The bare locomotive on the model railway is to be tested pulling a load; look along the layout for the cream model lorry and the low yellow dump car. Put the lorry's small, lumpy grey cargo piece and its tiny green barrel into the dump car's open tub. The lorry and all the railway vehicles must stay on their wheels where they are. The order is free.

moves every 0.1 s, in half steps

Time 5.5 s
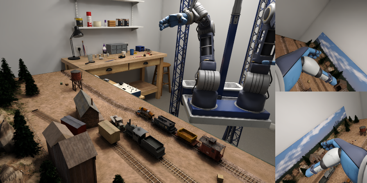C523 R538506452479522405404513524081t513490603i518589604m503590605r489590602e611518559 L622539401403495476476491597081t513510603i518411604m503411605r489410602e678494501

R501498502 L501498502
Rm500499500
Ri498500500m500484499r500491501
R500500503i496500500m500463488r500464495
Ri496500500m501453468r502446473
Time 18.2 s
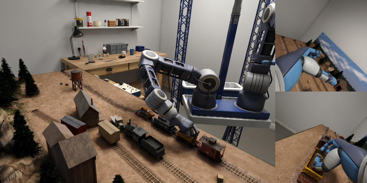C523 R561618409543590503560473424014t515520591i515557592m506537555r491535549e516559502 L622539401403495476476491597081t513510603i518411604m503411605r489410602e678494501

Ri499502500r500499505
Rm499500505r500499504
R501494502m499500504r500499503
R501486502
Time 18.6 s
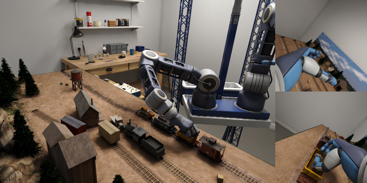C523 R561617409543590503560473424014t515521591i514558592m505536561r492534554e517559502 L622539401403495476476491597081t513510603i518411604m503411605r489410602e678494501

R500474503m500500502
R496460505500504497500r500500501
R487448509502512496500
R474444515502522496500
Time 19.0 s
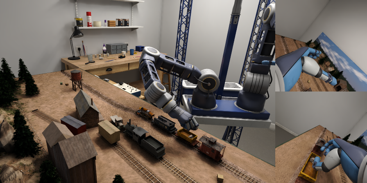C523 R559608410545589501554473420014t515521591i514558592m505536562r492534555e518555505 L622539401403495476476491597081t513510603i518411604m503411605r489410602e678494501

R469452519502522496500
R477468516502514496500
R487482509500508497500
hold
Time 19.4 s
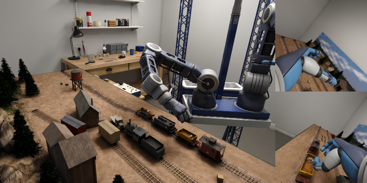C523 R554603412547588497545473415014t515521591i514558592m505536562r492534555e521550513 L622539401403495476476491597081t513510603i518411604m503411605r489410602e678494501

R500498503
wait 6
Ri500501501
Rt500495506i499507508
Rt500484513i498518513
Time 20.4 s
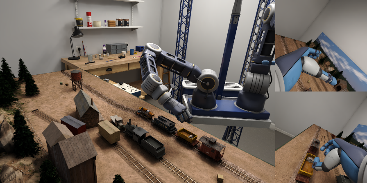C523 R554603412547588497545473415019t515518594i513563597m505537562r492534555e521550513 L622539401403495476476491597081t513510603i518411604m503411605r489410602e678494501

Rt499475512i499524510
Rt500475506i500520504
Rt498483500
Ri501506499
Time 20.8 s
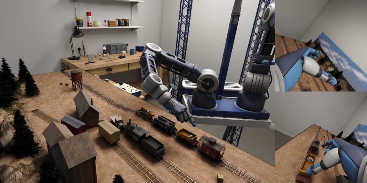C523 R554603412547588497545473415058t514491603i513587604m505537562r492534555e521550513 L622539401403495476476491597081t513510603i518411604m503411605r489410602e678494501

Ri500503499
hold
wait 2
R490498507t500517502i500483502
R474496515502504499500
